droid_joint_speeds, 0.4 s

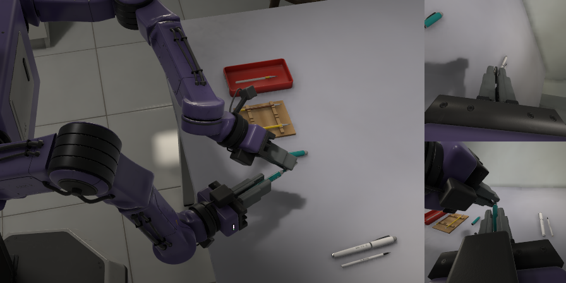R joints 132 21 2 119 156 -83 -163, 583 -179 895, 85 53 -1, 53 -84 8, 10. L joints 93 -3 84 72 20 82 110, 639 -133 904, 78 -10 -61, 42 -64 64, 9. Torso joints 633. Camera 423 -1019 1983, 5 66 -75, 100 -8 -1

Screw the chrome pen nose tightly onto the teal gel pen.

[0.00, 0.00, 0.00, 0.00, 0.00, 0.00, 0.00, 1.00, -0.01, 0.00, 0.03, 0.00, 0.05, -0.03, -0.05, 1.00, 0.000]
